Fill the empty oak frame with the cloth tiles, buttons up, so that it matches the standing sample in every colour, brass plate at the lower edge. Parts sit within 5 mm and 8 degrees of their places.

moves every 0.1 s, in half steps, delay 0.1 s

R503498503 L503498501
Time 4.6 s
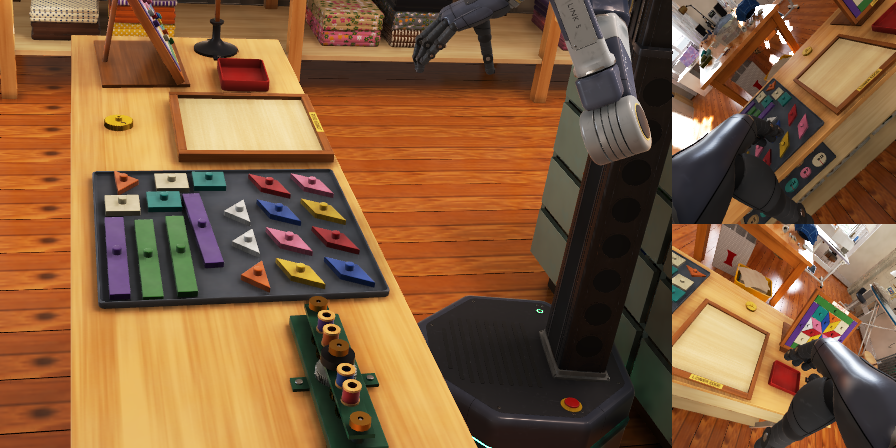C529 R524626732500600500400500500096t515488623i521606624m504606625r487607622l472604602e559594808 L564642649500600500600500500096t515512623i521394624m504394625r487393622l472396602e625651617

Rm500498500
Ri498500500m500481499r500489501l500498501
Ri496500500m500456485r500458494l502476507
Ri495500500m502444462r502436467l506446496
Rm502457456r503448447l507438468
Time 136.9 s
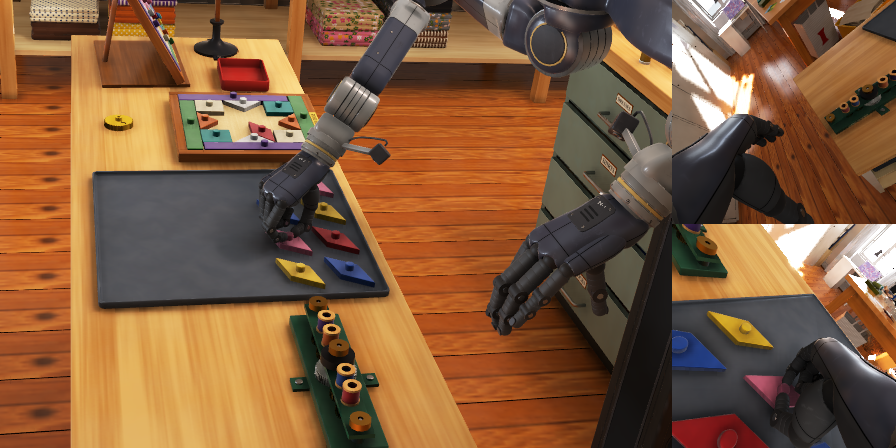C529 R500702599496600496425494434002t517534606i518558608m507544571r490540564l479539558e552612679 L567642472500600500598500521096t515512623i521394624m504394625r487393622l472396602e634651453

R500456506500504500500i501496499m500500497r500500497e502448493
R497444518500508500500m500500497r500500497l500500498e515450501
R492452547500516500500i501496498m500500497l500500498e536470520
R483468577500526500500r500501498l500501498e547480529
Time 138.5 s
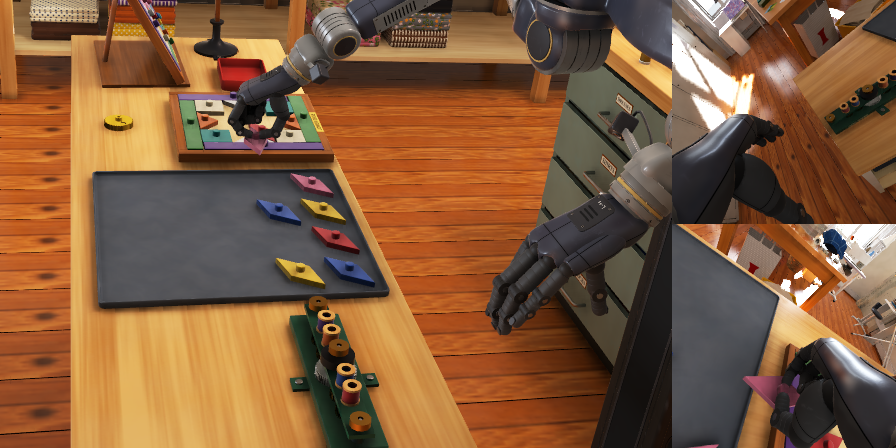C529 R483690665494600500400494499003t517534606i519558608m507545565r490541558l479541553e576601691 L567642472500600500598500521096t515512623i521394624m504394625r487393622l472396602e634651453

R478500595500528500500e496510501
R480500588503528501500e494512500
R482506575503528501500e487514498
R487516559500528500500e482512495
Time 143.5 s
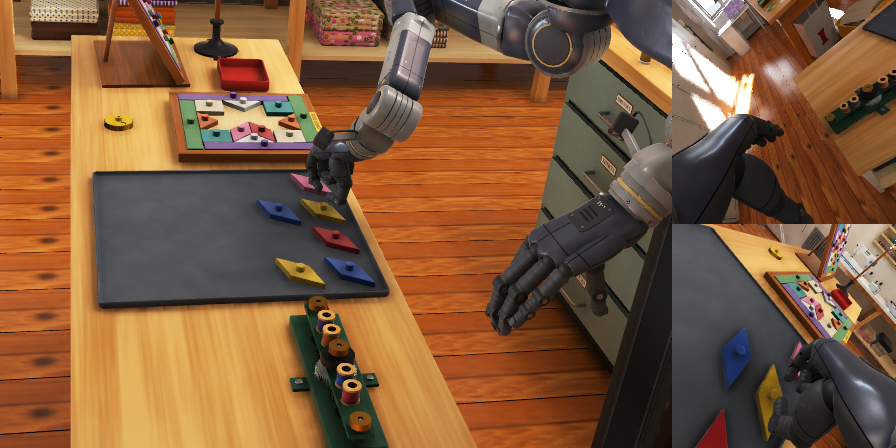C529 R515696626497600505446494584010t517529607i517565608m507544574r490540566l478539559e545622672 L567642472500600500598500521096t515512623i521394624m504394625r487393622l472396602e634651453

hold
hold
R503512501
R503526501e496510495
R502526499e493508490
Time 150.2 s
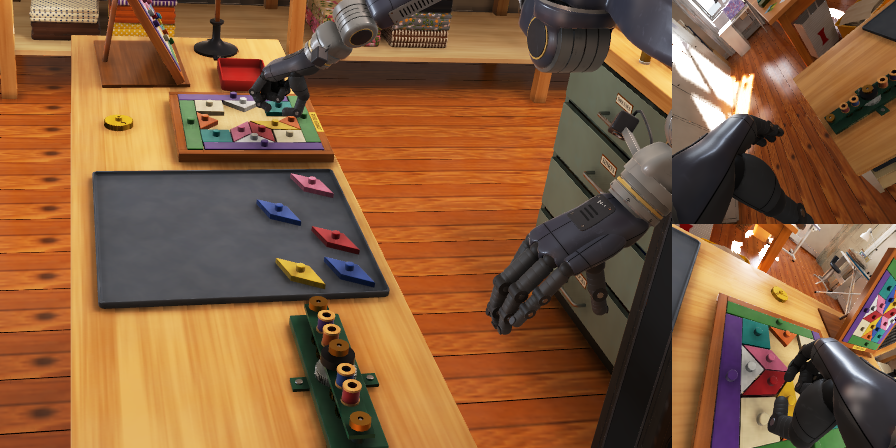C529 R493690690494600502404494528010t517529606i517565608m506544573r490542563l478540557e586597692 L567642472500600500598500521096t515512623i521394624m504394625r487393622l472396602e634651453

R506498395500468500500m500500501e495518504
R506500393500468500500i500499500r500499501l501500501e480508498
R505500391500466500500r500499501e473500494
R505498391498466501500l501499501e468500491
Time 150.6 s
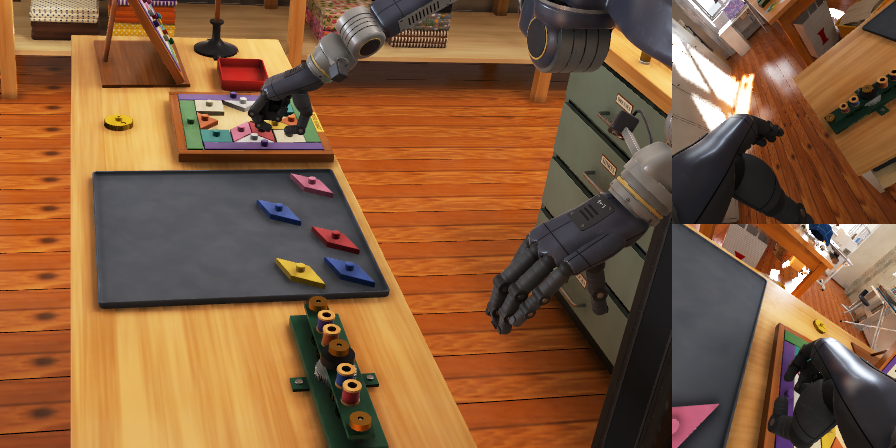C529 R494689666494600501400494503010t517529606i517565608m506543574r490541565l478540558e585600693 L567642472500600500598500521096t515512623i521394624m504394625r487393622l472396602e634651453

R506498393498468501500r500499501e463502491
R506500395500468500500
R507500397500466500500
R506502400500466500500
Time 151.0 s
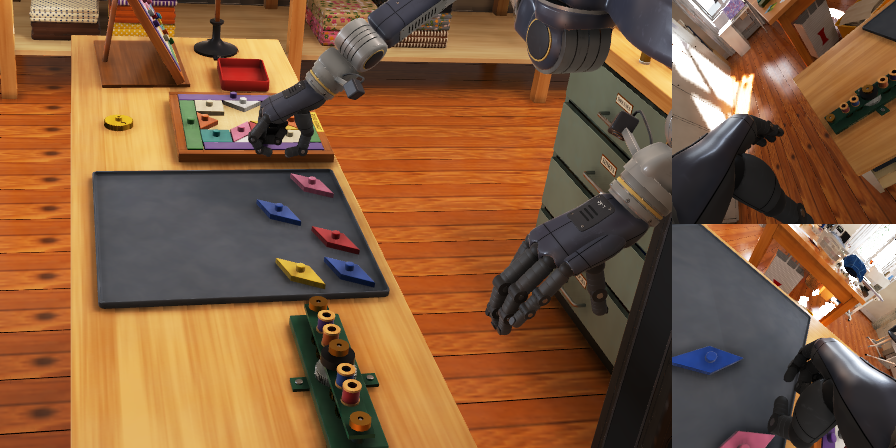C529 R494689643494600499403494478010t517529606i518565608m506543574r490540566l479539559e577600691 L567642472500600500598500521096t515512623i521394624m504394625r487393622l472396602e634651453

R506514414499468498500
R506526433497468499500e448500475
R502530461498474501500e459496477
R501530485500482500500e469492481
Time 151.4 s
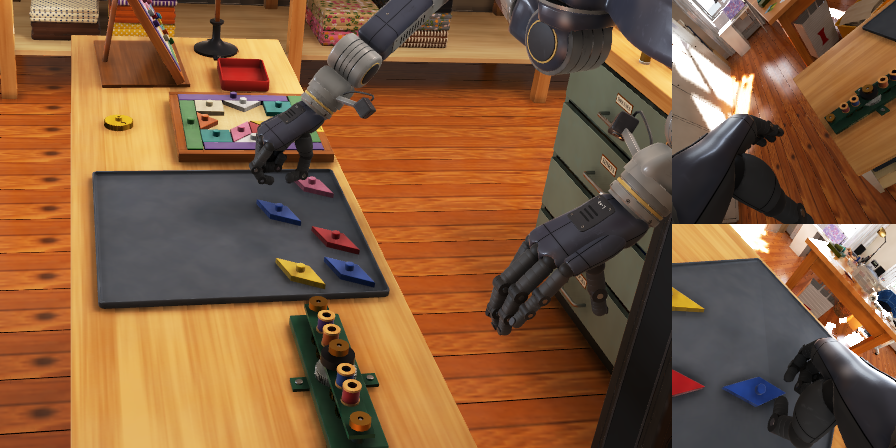C529 R496692624495600497411494454010t517529606i518565608m506543574r490540566l479539559e566601686 L567642472500600500598500521096t515512623i521394624m504394625r487393622l472396602e634651453

R503518497500490500500
R502504499
R503500501
hold
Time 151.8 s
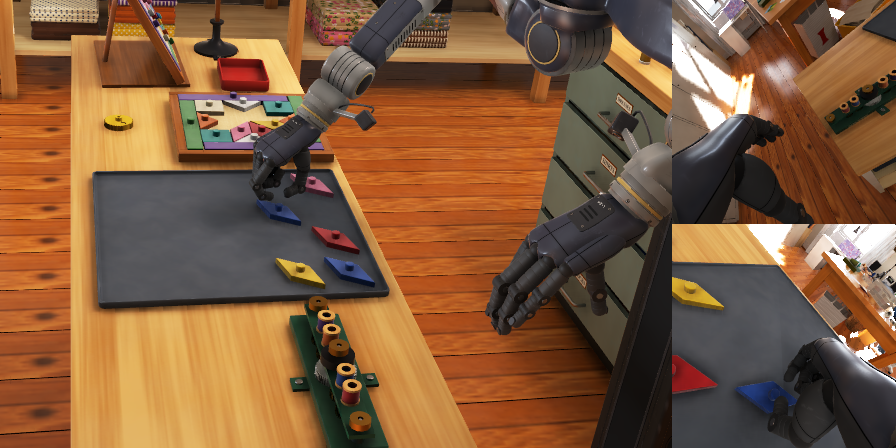C529 R495697621495600497416494446010t517529606i518565608m506543574r490540566l479539559e562600684 L567642472500600500598500521096t515512623i521394624m504394625r487393622l472396602e634651453

R503502501
R502514499
R500524500
R501524502
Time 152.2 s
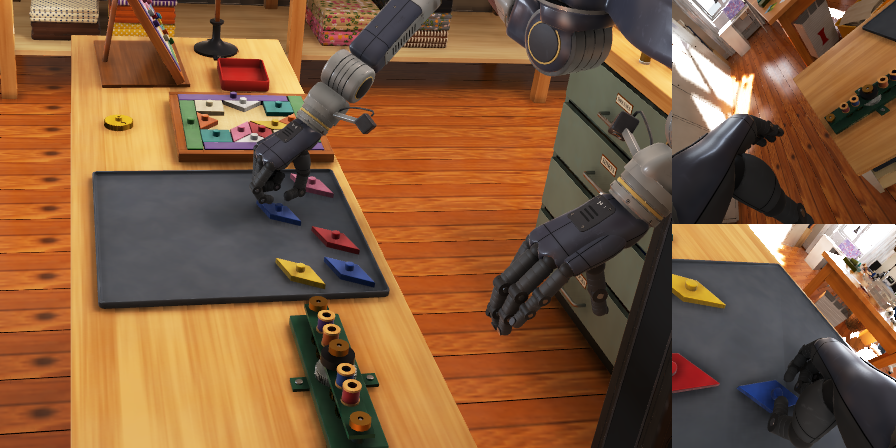C529 R496699621495600497416494446010t517529606i518565608m506543574r490540566l479539559e562602684 L567642472500600500598500521096t515512623i521394624m504394625r487393622l472396602e634651453

R503518501
R503510501
hold
Rt500503501i500496500
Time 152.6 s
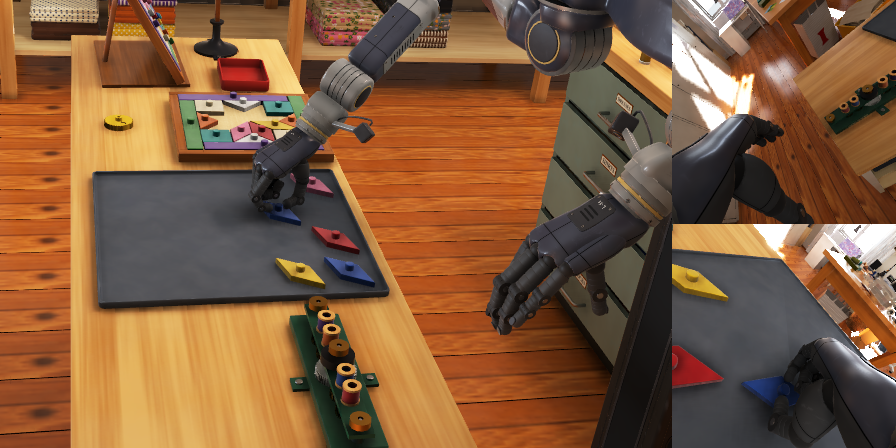C529 R495702621495600497416494446009t518530605i518565608m506543574r490540566l479539559e562607685 L567642472500600500598500521096t515512623i521394624m504394625r487393622l472396602e634651453

Rt500504501i501495500
hold
Ri501495500
Rt500502500i500495500
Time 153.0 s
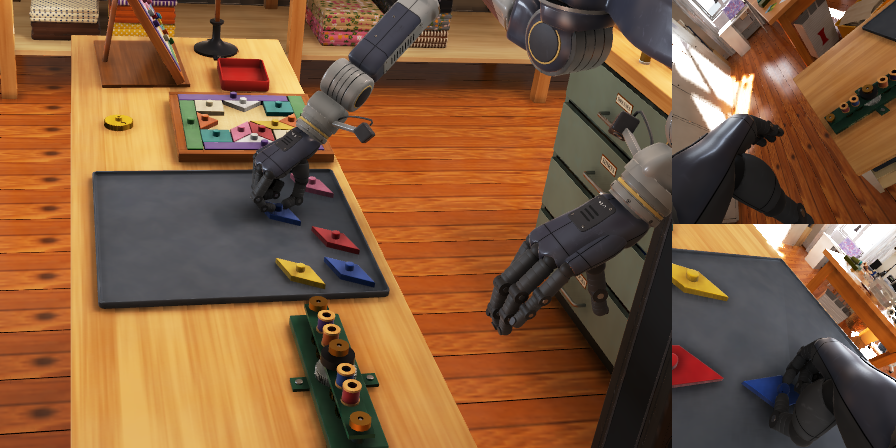C529 R496702622495600497416494446004t517533606i518560608m506543574r490540566l479539559e562607685 L567642472500600500598500521096t515512623i521394624m504394625r487393622l472396602e634651453

Rt500497500i499500500
Rt500500499i500499498r500500499
Rt501501499i501498498m500500497r500500497l500500497
R502498499t501503500
R502488499m500500497r500500497
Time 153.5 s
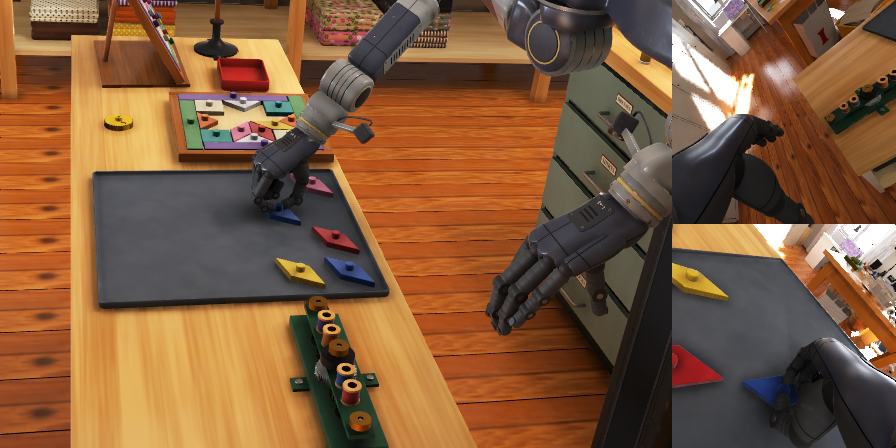C529 R495702622495600497416494446003t518533605i519559607m506544572r490540564l479539558e562607685 L567642472500600500598500521096t515512623i521394624m504394625r487393622l472396602e634651453

R502472499i500497500m500500497r500500497l501501498
R501458504500506500500t500503499m500500497l501501498
R499450511500512500500m500500497r500501497l500501498
R493456525500522500500t500504498i501496498m500500497l500500498
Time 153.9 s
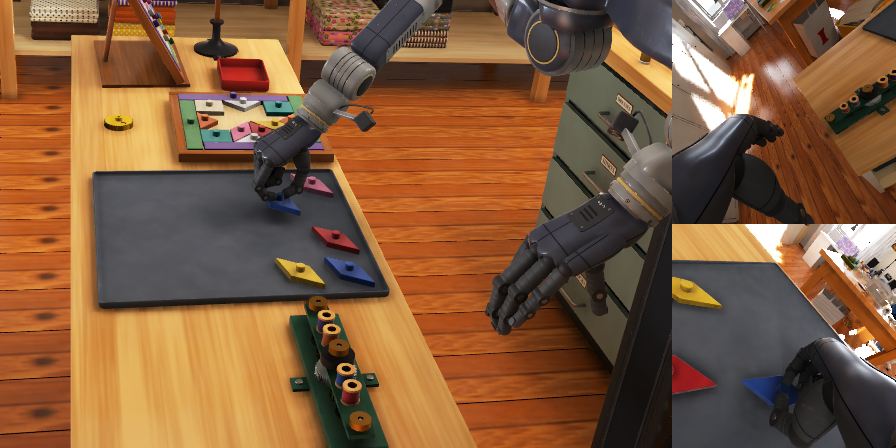C529 R495696622495600497414494449002t518533606i518558608m506544569r490540561l479540555e563603685 L567642472500600500598500521096t515512623i521394624m504394625r487393622l472396602e634651453

R487468540500530500500
R484482549498534501500
R482492556500536500500t500503499m500501499r500501499l500501499e524520517
R481496559501536502500e519520513
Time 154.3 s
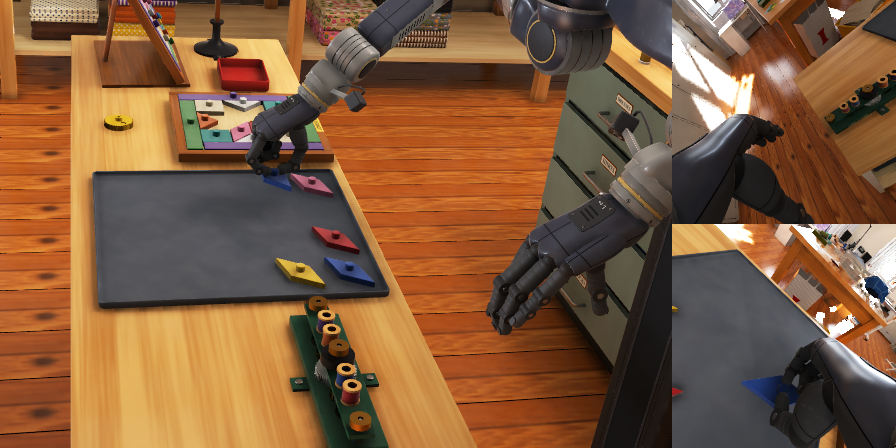C529 R492690633495600498404494473002t518534606i519558608m506544566r490541559l479540553e570603689 L567642472500600500598500521096t515512623i521394624m504394625r487393622l472396602e634651453

R480498557501536502500e514520510
R483500558500536500500e508518506
R483498558500534500500
R483498558500534500500
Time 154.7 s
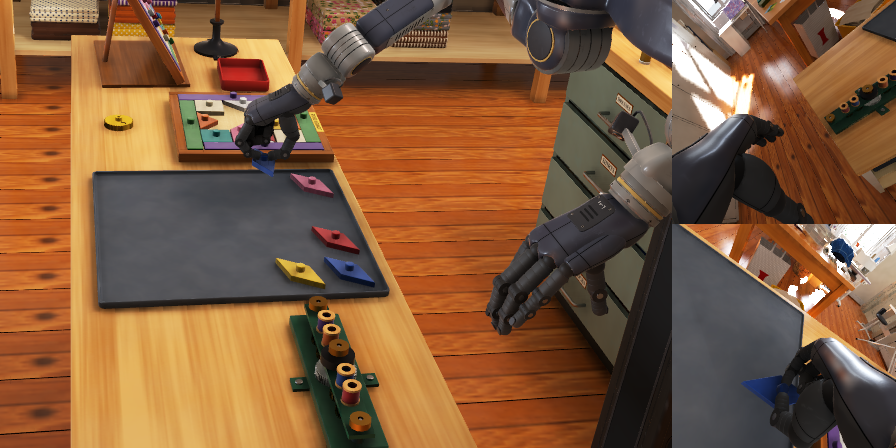C529 R488690644494600499400494497002t518534606i519558608m506544565r490542558l478541553e572606690 L567642472500600500598500521096t515512623i521394624m504394625r487393622l472396602e634651453

R481498559502536499500
R480500557502536499500
R480500557500534500500e491506497
R482498556501534502500
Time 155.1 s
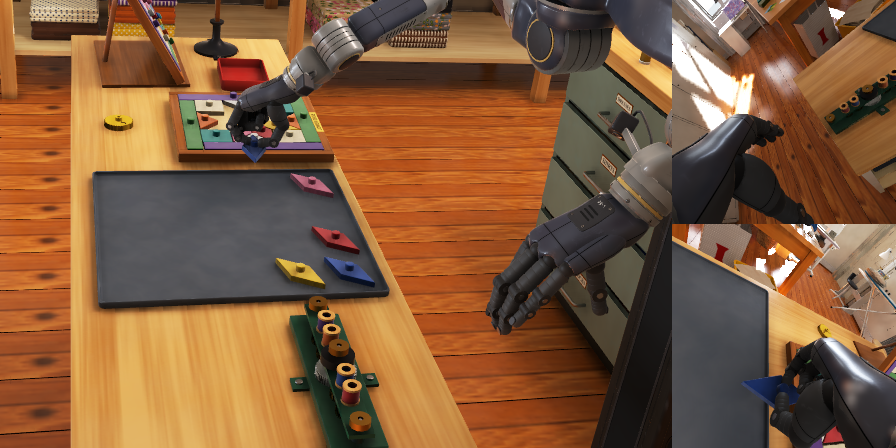C529 R483690657494600501403494523002t518534606i519558608m506544565r490542558l478541553e573610691 L567642472500600500598500521096t515512623i521394624m504394625r487393622l472396602e634651453

R483498558501536502500
R482498556500536500500
R482498556502534499500e481502492
R480498557502534499500e478500490
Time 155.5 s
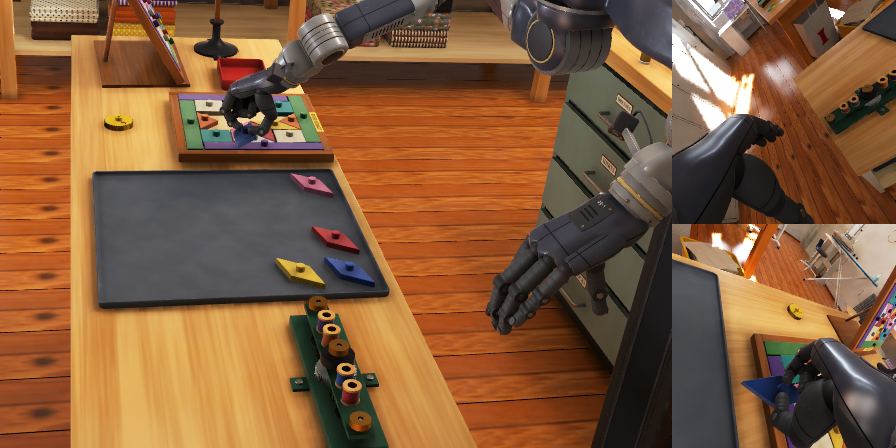C529 R479690669495600502413494548002t518534606i519558608m506544565r490542558l478541553e571612690 L567642472500600500598500521096t515512623i521394624m504394625r487393622l472396602e634651453

R481498559500536500500e478506490
R482500556500536500500e475508489
R483500558500534500500
R482498554501534502500
